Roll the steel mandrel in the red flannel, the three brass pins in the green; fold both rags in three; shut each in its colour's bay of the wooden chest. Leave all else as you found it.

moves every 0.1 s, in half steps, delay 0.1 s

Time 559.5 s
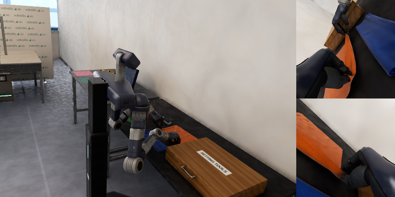C520 R569721634541589519572456554000t515539624i522551626m505548625r487547622l473549609e495707542 L540722691538592488451531581000t513460625i521452625m503451627r487453622l472451610e452714684

R516478512490496520500 L505492507495498509500
R516482512490496520500 L506492505493498507500
R516486512490498520500 L505496507493498507500
R516488512488498519500 L505496507493498507500
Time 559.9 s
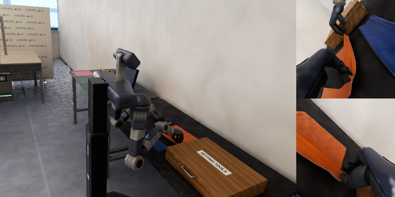C520 R572717637525596514576472558000t515539624i522551626m505548625r487547622l473549609e494715565 L542721692533593484448532579000t513460625i521452625m503451627r487453622l472451610e454713689

R516490512487498521500e476496677 L507496507492498506500
R518490513487498521500e492478672 L507496507493498505500
R519490514488496519500e514466644 L508496509493498505500
R522490514488496519500 L509496508492498506500
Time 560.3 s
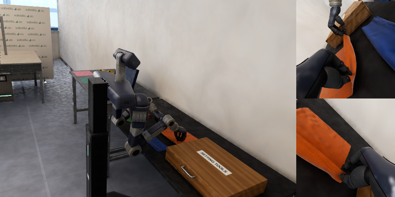C520 R576716640509599505578490562000t515539624i522551626m505548625r487547622l473549609e492711600 L544721694529593479445534577000t513460625i521452625m503451627r487453622l472451610e456711694

R522492514490498520500 L507498507493498507500
R522494511490498520500 L509498505495498506500
R521496513488498519500 L509498505493498505500
R522500514488498519500 L509500508493498505500
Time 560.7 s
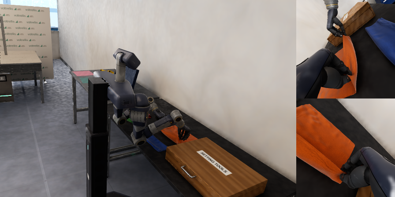C520 R580715643493600497577508563000t515539624i522551626m505548625r487547622l473549609e502703617 L546721696524593474443535574000t513460625i521452625m503451627r487453622l472451610e459710697

R522504514488498519500 L509500508495498506500
R522506514488498519500 L510502506493500507500
R522506514488498519500 L510502506492500506500
R523508513488498519500 L510502506492498506500
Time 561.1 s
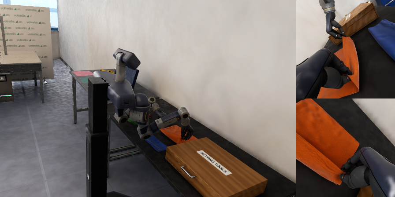C520 R585716646477597487573526563000t515539624i522551626m505548625r487547622l473549609e512695625 L548721698520593469440537572000t513460625i521452625m503451627r487453622l472451610e461708701

R521510513490498518500 L510502506493498505500
R521512513490498518500 L509504508493498505500
R521512513488498519500 L509504508495498506500
R521514513488498519500 L510504506495500506500
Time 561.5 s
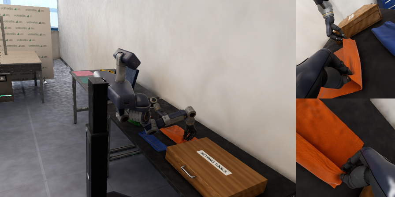C520 R589719649464591478567542561000t515539624i522551626m505548625r487547622l473549609e522687628 L550722700516592464438538569000t513460625i521452625m503451627r487453622l472451610e464706704

R521518513488498519500 L510506506492500506500
R519520512488498519500 L510506506492500506500
R519522512488498519500 L510506506495500506500e512486519
R518520510491498516500 L509506505496500504500
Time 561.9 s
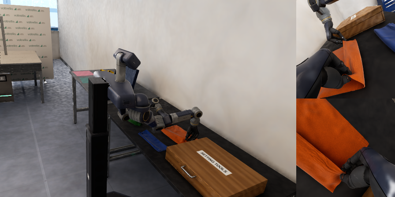C520 R593723652450581469558558557000t514540624i522551626m505548625r487547622l473549609e533679628 L553724701512591459436538567000t513460625i521452625m503451626r487453622l472451610e467704707

R513516506492498512500 L506506502496498504500
R506510502496498507500 L503504500
R500504500 L500500500499500501500
hold
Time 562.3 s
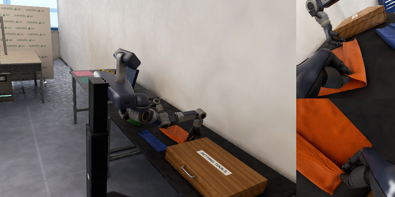C520 R595725653446576465553563556000t514540624i522551626m505548625r487547622l473549609e539675627 L554725702510590457435538566000t513460625i521452625m503451626r487453622l472451610e468703708

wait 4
L500498497
hold
L498498496
hold
hold
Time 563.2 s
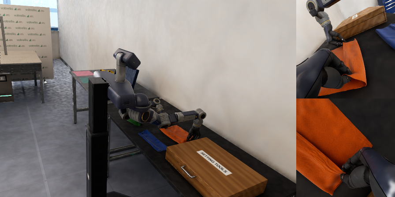C520 R595725653446577466554563556000t514540624i522551626m505548625r487547622l473549609e539675627 L554725702510590457435538566000t513460625i521452625m503451626r487453622l472451610e468703708

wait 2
R500498497 L503498500
R501498499 L506498502
R503498500500502500500 L509498505
R504498501 L510500506500500497500
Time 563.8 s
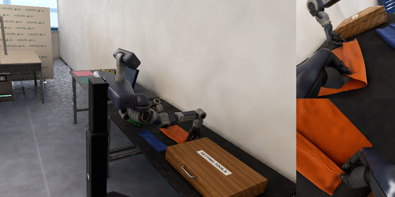C520 R595725653446577466554563556000t514540624i522551626m505548625r487547622l473549609e540674627 L555725702510590457435538566000t513460625i521452625m503451626r487453622l472451610e469702709

R504498501499500499500 L510500506
R501498501 L510498506
R501498501 L507498507
L504498504
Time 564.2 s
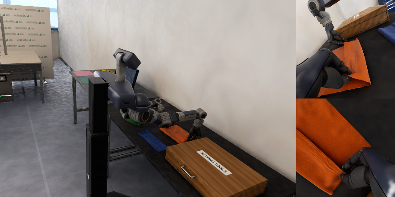C520 R596725654446577465554563555000t514540624i522551626m505548625r487547622l473549609e541673626 L558725704511590457435539566000t513460625i521452625m503451626r487453622l472451610e471700710

R500498497
hold
hold
hold
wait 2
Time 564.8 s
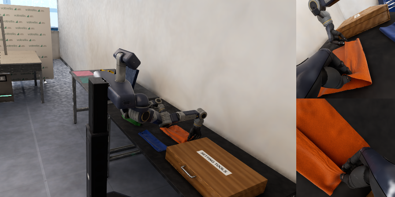C520 R597725654446577465554563555000t514540624i522551626m505548625r487547622l473549609e541673626 L558725705511590457435539566000t513460625i521452625m503451626r487453622l472451610e472700711

hold
Rt503520492i498487494m500495497l499501500 Lt504479492i499510496m501507496r500499500l500499500
Rt502509496i499496498m499503499r500507501l499506501 Lt503490496i500500499m501499498r500492500l499493501
Rt501493499i499511500m499514500r499520502l498517501 Lt502507499i500487501m501491498r500485501l498480501
Rt500484500i499516500m500518501r499521500l499519500 Lt502516500i499481501m501478501r500480501l500481500
Rt501481501i499517500m500515500r501513499l501518499 Lt502518500i499480499m501481500r501487500
Rt500487501i499513500m500511500r501507498l502510499 Lm500488500r501493499l502494499
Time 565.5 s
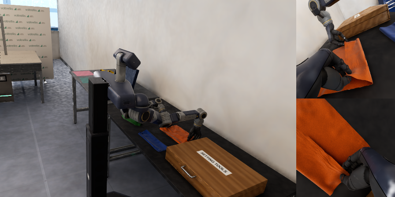C520 R597725654446577465554563555016t515531624i522562625m504562625r486566623l471565610e541673626 L558725705511590457435539566016t515468624i521439626m504437626r487437623l471433610e472700711

Rt500496501i499506500m500507500 L500500497t500505500i500494500r500495499l501496499
Rm500507501 Li500499500
Rt500501500m500506501 Lt500499500
Rm500506501 Ll500499500
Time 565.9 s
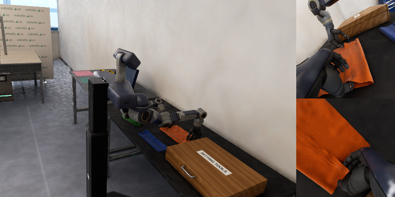C520 R597725654446577465554563555031t515524625i521570625m504568624r487570621l473572609e541673626 L558725705511590457435539566032t515477624i521430625m504430625r487430622l472428609e472700711

L499498499
Rm500506502
hold
Rm500506502
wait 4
R507500504500500500500 L498494509
R515496508503500497500 L497486516
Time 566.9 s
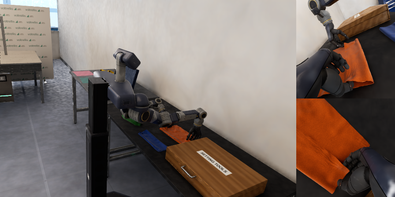C520 R597725655446577465555563555031t515524624i521570625m504569625r487570621l473572609e542672626 L558725705511590457435539566031t515476624i521430625m504430625r487430622l472428609e472700711

R513488506505500494500 L495478514504494504500
R504478504508500491500 L495470506509488508500
R497468500508500488500m500499499 L493464499512482508500
R493466496509500487500m500496499e471510517 L491462495515480510500
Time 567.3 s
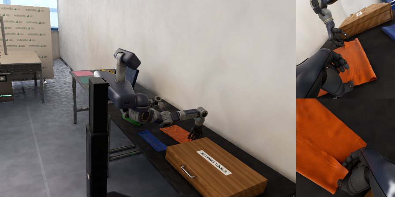C520 R600722657451581469558557558034t515524624i521570625m504574626r487570621l473572609e539673628 L557720708510592462430534563031t515476624i521430625m504430625r487430622l472428609e470700712

R493468496509500487500 L491468492516478512500
R493476496509500487500 L494476492515478510500
R496484496509500487500 L494486492510476509500
R493492496508500488500 L493492493507474507500
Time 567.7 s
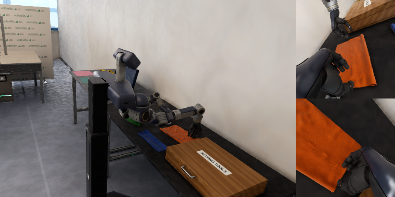C520 R599716657460588475564546561031t515524624i521570625m504570625r487570621l473572609e532677630 L556714708508596474418521553031t515476624i521430625m504430625r487430622l472428609e467702710

R491494495506500490500 L492496491506472505500
R488494492506500490500 L492496491506472505500
R485494492508502488500 L491496489506472505500e485512487
R485494492506502490500 L492496488506472505500
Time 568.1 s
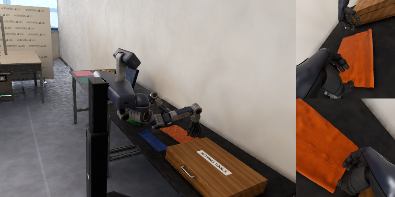C520 R597715656468593480568537563031t515524624i521570625m504570625r487570621l473572609e526682631 L554713707508598480407515535031t515476624i521430625m504430625r487430622l472428609e463705706

R484494491505500488500 L492498488506472505500
R482496490508500488500 L494498486506474505500
R481498488508502488500 L494498486506474505500
R480496490506502490500 L493498483506472505500
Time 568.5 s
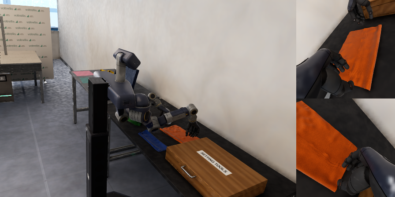C520 R594714654476596486571527565031t515524624i521570625m504570625r487570621l473572609e519687629 L553713705508599486402510515031t515476624i521430625m504430625r487430622l472428609e461708701

R477496490506500490500 L492498482506472505500
R475496486506500490500 L493498483506472505500
R474498485506500490500 L493498483506472505500
R472498486508502488500 L492496482506472505500
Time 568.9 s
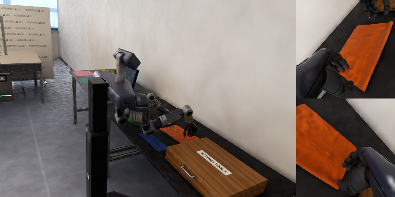C520 R590713652484598490574518565031t515524624i521570625m504570625r487570621l473572609e512693626 L551713702506599492400506493031t515476624i521430625m504430625r487430622l472428609e461710697

R472498486508502488500 L493498481505472507500
R471498485506500490500 L493498481506474505500
R469498483506500490500e463522478 L493498481506474505500
R469498483506502490500 L493500481506474505500
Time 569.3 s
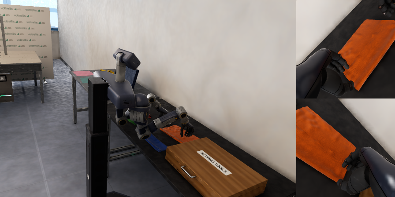C520 R584713650493600496575508566031t515524624i521570625m504570625r487570621l473572609e503699621 L550712698503600497404502473031t515476624i521430625m504430625r487430622l472428609e463710695

R474498487505502491500 L495500482506478505500
R482500490502500494500 L495498485504484504500
R491500495503500497500 L498498493501492501500
hold
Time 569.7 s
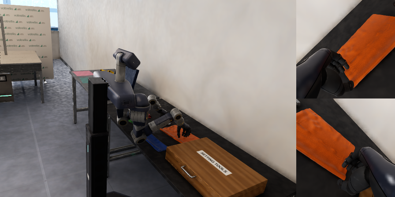C520 R579713648500600500576501565031t515524624i521570625m504570625r487570621l473572609e498703616 L549712695501600500409501459031t515476624i521430625m504430625r487430622l472428609e465710694

hold
hold
R501504496 L497504495500498500500
R507510495501498499500 L498510490501496499500
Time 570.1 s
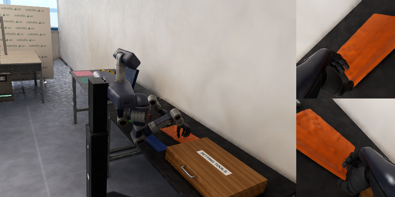C520 R580713648500600500576500565031t515524624i521570625m504570625r487570621l473572609e498703616 L549713695500600500409500458031t515476624i521430625m504430625r487430622l472428609e465710694

R511516494504498496500 L501518487503492497500
R512520495505498494500 L501524487504490496500
R510524495502496494500 L498526487505490494500
R510524495502498494500 L498526487505490494500
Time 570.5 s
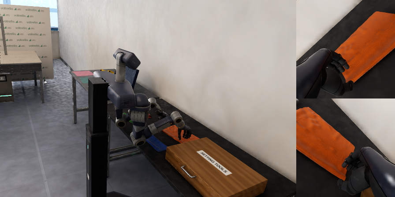C520 R582718647503600502574496567031t515524624i521570625m504570625r487570621l473572609e498706612 L549718693504600503412504452031t515476624i521430625m504430625r487430622l472428609e461713688

R505524497505498494500 L500526492502490494500
R501526499505498494500 L500526494501492496500
R500526497 L497526497503496497500
R500526497 L497524497
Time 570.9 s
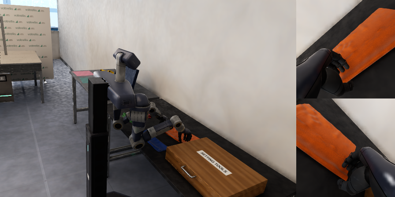C520 R584724647507600505574492567031t515524624i521570625m504570625r487570621l473572609e496708607 L549724692506600505416508447031t515476624i521430625m504430625r487430622l472428609e456714682

R499520499 L499520499
R499514499 L500514500
R499508499 L499508499
L497502500
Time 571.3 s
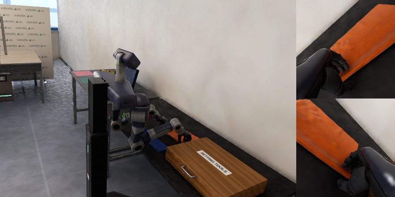C520 R584727646507600505574492567031t515524624i521570625m504570625r487570621l473572609e495709604 L549727691507600505416508447031t515476624i521430625m504430625r487430622l472428609e454715680

hold
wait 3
R499500499 L499500499
L499502499
R499502499
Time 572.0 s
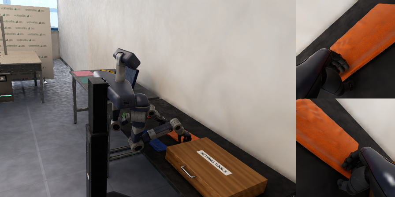C520 R584728646507600505574492567031t515524624i521570625m504570625r487570621l473572609e495710604 L549728692507600505416508447031t515476624i521430625m504430625r487430622l472428609e454715680

hold
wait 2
Rt500504500i500495500m500495500r500495500l500495500 Lt500496500i500504500m500505500r500505500l500505500
R501500501 L500500500
R503500503t500504500i500494500m500495500 L501500501t500496500i500504500m500505500r500505500l500505500
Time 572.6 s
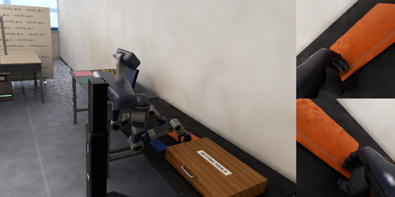C520 R584728647506600505574492567028t515525624i521568626m504568626r487568621l473570609e496709604 L549728692507600505416508447028t515474624i521432625m504432625r487432622l472430609e454715680

Rt500504500i500494500m500495500r500495500l500495500 L503500503t500496500i500504500m500505500r500505500l500505500
R501498501t500504500i500494500m500495500l500495500 L504500501i500504500m500505500r500505500l500505500
R503498503t500504500i500494500m500495500r500495500l500495500 L504498501t500497500i500504500m500505500r500505500l500505500
R503500503t500504500i500494500m500494500r500495500l500495500 L503498503t500496500i500504500m500505500r500506500l500505500
